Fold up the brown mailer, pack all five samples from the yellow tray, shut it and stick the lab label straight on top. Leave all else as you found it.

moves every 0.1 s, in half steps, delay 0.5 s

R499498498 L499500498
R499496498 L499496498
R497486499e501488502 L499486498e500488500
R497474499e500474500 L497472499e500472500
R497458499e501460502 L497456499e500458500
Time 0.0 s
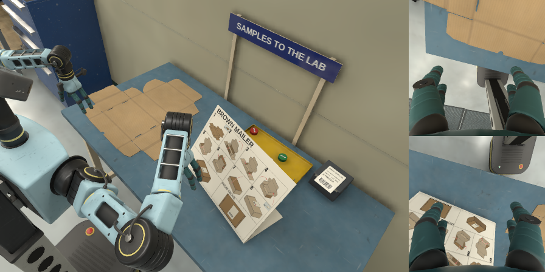C547 R492682376500600500414500550112t519434631i519566631m481566631r481434631e480641301 L374699472500600500586500450112t519566631i519434631m481434631r481566631e299656466

R499444498e504454503 L497444499e501452502
R499438498e504450503 L499438498e503448501
R499440498e503450501 L499442498e503448501
R497448499e501450502 L499450498e500448500
R497454499e500452500 L497454499e500452500
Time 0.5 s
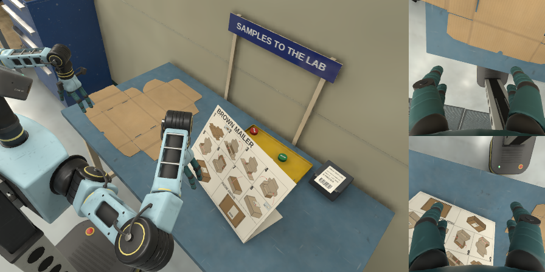C547 R492679376500600500414500550112t519434631i519566631m481566631r481434631e480638301 L374696472500600500586500450112t519566631i519434631m481434631r481566631e299652466

R497452499e500452500 L497452499e500454500
R499452498e502454499 L497452499e500454500
R499448498e503452501 L499450498e500452500
R499452498e502450499 L499452498e500450500
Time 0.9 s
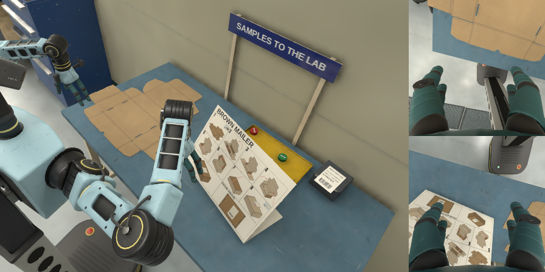C547 R492670376500600500413500550112t519434631i519566631m481566631r481434631e480629302 L375686472500600500586500450112t519566631i519434631m481434631r481566631e299643466

R497448499e500448500 L499448498e500448500
R496450497e500450500 L497450499e500450500
R496448497e500450500 L497448499e500450500
R499450498e502450499 L497450499e500450500
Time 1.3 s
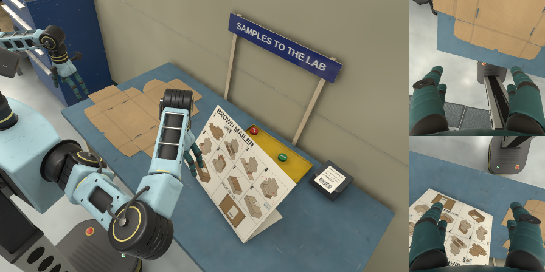C547 R492661376500600500414500550112t519434631i519566631m481566631r481434631e480621302 L374678473500600500586500450112t519566631i519434631m481434631r481566631e299635466

R499446498e503448501 L499446498e500448500
R499448498e501446502 L499448498e500446500
R497456499e499448498 L499456498e500450500
R497470499e499458498 L496470497e498462501
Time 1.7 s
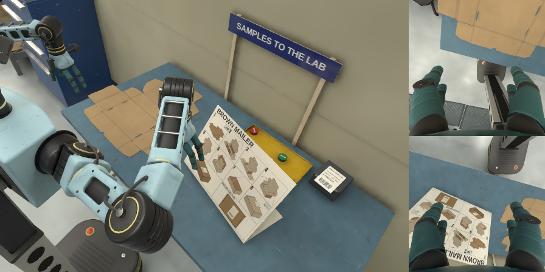C547 R492653376500600500414500550112t519434631i519566631m481566631r481434631e480612302 L374669473500600500586500450112t519566631i519434631m481434631r481566631e299626466

hold
L497494499
hold
hold
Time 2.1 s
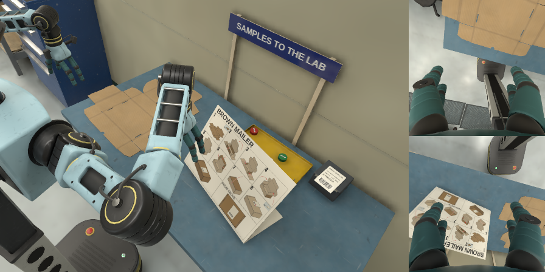C547 R492644376500600500414500550112t519434631i519566631m481566631r481434631e480603302 L375660473500600500586500450112t519566631i519434631m481434631r481566631e299617466

hold
hold
L498498496
L503500492498498496500
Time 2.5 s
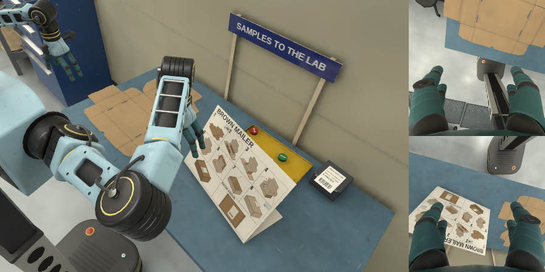C547 R492642376500600500414500550112t519434631i519566631m481566631r481434631e480600301 L374658472500600500586500450112t519566631i519434631m481434631r481566631e299615466

L514506482492494493500
L527512464481488485500
L542516446472480478500e500504500
L559516424459468471500e497504499
L572510407446458467500e495504498
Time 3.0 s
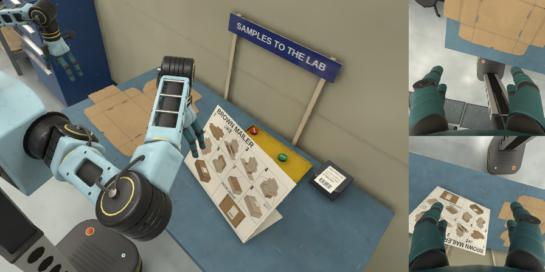C547 R492641376500600500414500550112t519434631i519566631m481566631r481434631e480600301 L375658472500600500587500450112t519566631i519434631m481434631r481566631e299615466

L583500392430446463500e496508497
L593484385415432464500e494512496
L599464389400418469500e489520496
L604444404383406475500e491522495
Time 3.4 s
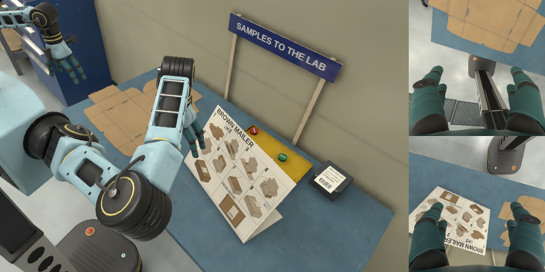C547 R492642376500600500413500550112t519434631i519566631m481566631r481434631e480600301 L381660464511598486590484460112t519566631i519434631m481434631r481566631e299616466

L606428430368396485500e491522495
L603422469352386494500e488524493
L596430515343378506500e486524494
L585458556336374516500e492524497
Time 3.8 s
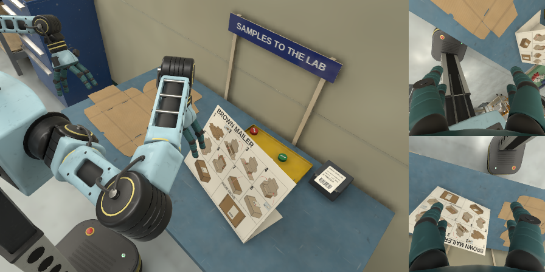C547 R492641376500600500414500550112t519434631i519566631m481566631r481434631e480600301 L398659445540580455591459508112t519566631i519434631m481434631r481566631e299617466

L575498579343378521500
L571548572366390526500
R499498498 L570592539402406532500e583514537
L566628499438424542500e620512546
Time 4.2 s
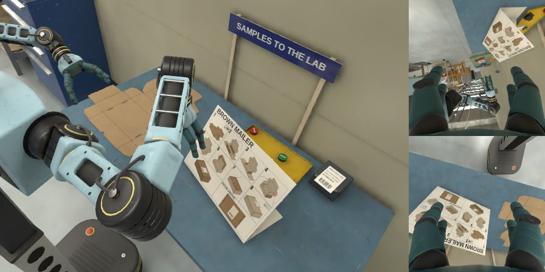C547 R492641376500600500414500550112t519434631i519566631m481566631r481434631e480600301 L417646437577535447558495581112t519566631i519434631m481434631r481566631e298621466

L547652468468436553500e641512542
L518662451488444562500e652508532
L482660446504450567500e654504518
L452648448516456570500e648506506
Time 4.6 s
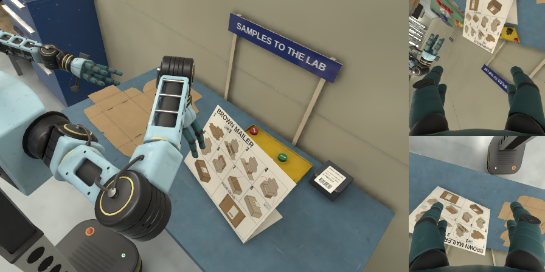C547 R492641376500600500414500550112t519434631i519566631m481566631r481434631e480600301 L431649449597519486498568573112t519566631i519434631m481434631r481566631e303623469

L430626457527464569500e640504491
L418600465534470564500e630500483
L414574475538476559500e617500476
L416552483541482551500e602502472
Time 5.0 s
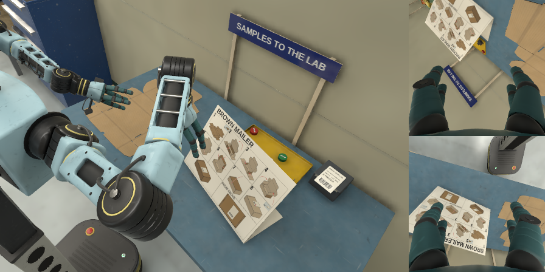C547 R493642376500600500413500550112t519434631i519566631m481566631r481434631e480600301 L436676444586548514453569555112t519566631i519434631m481434631r481566631e327625474

L423532489540486545500e588504470
L435516494537490535500e570504475
L449506496531492527500e558506474
L463500498523496520500e541502480
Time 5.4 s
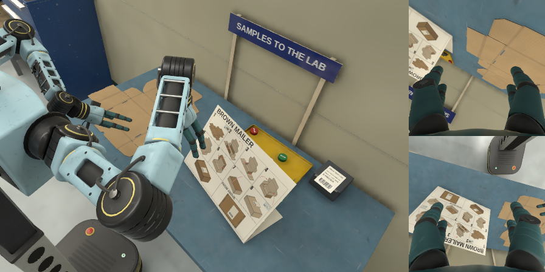C547 R492641376500600500414500550112t519434631i519566631m481566631r481434631e480600301 L424696438559571538423537552112t519566631i519434631m481434631r481566631e348626472

L478498500514496511500
L489498501507498505500
hold
hold
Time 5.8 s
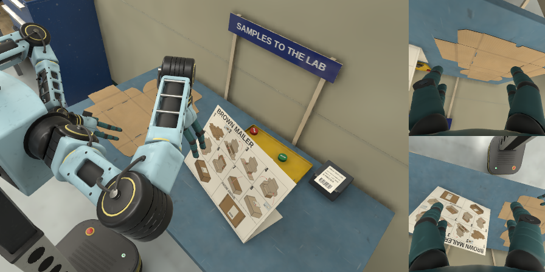C547 R492642376500600500413500550112t519434631i519566631m481566631r481434631e480600301 L412700437541571557415508551112t519566631i519434631m481434631r481566631e361627468

hold
hold
L496498500
L495498498
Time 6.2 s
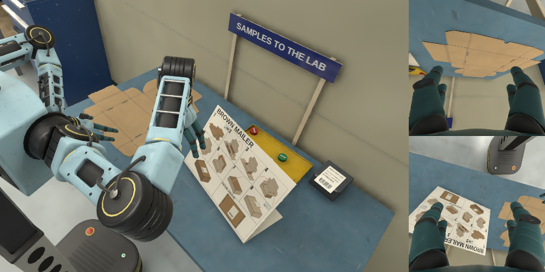C547 R492641376500600500413500550112t519434631i519566631m481566631r481434631e480600301 L409700437536570562414500550112t519566631i519434631m481434631r481566631e364627466

hold
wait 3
B501504498
B503513493
B506525487
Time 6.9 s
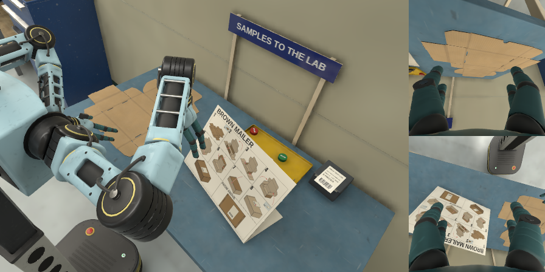C547 R492641376500600500414500550112t519434631i519566631m481566631r481434631e480600301 L409700437536570562414500550112t519566631i519434631m481434631r481566631e364627466

B509537481
B512547476
R491496505 B514556471
B516562468
B517565466
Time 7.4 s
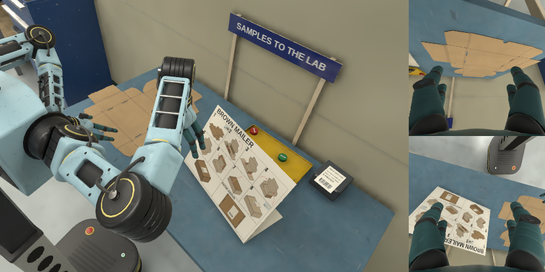C547 R491642376499600500414499551112t519434631i519566631m481566631r481434631e476600303 L408699438537570562414499551112t519566631i519434631m481434631r481566631e362627470

B517566465
B517565466
B516562468
B514555471
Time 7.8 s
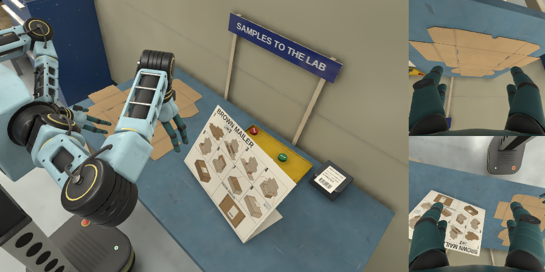C547 R476641383500600500418500557112t519434631i519566631m481566631r481434631e455600311 L398700451541570559418500557112t519566631i519434631m481434631r481566631e355627487

B512547475
B510538480
B507527486
B503514493
